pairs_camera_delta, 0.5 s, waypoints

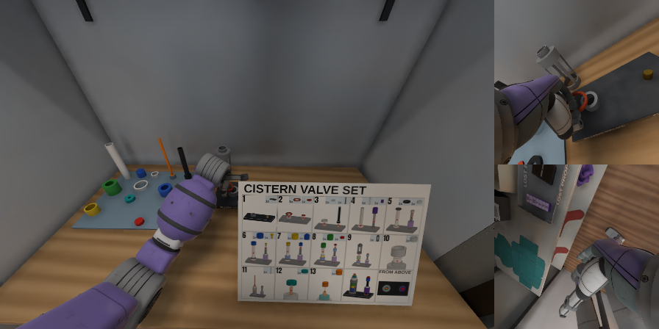R 115 553 365, -96 -6 28, 17 68 71, 96, tips 15 -12 123, 21 106 124, 4 106 125, -13 107 122. L -85 104 628, 0 79 61, 12 60 -79, 0, tips 18 -37 106, 19 -53 108, 6 -44 67, -10 -41 60. Base. Head 9 37. Camera 1338, 0 -79 -61

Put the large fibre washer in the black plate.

R: position x=+0 y=+0 z=+0 thumb thumb_x=+0 thumb_y=+0 thumb_z=+0 index index_x=+0 index_y=+0 index_z=+0 middle middle_x=+0 middle_y=+0 middle_z=+0 ring ring_x=+0 ring_y=+0 ring_z=+0 | L: position x=+21 y=+0 z=+8 rotation rx=-4.2 ry=+3.3 rz=-5.4 grip=+1 thumb thumb_x=+0 thumb_y=-3 thumb_z=-1 index index_x=+0 index_y=+2 index_z=-1 middle middle_x=+0 middle_y=+0 middle_z=+0 ring ring_x=+0 ring_y=+0 ring_z=+0 | base forward=+0 left=+0 turn_left=+0.0
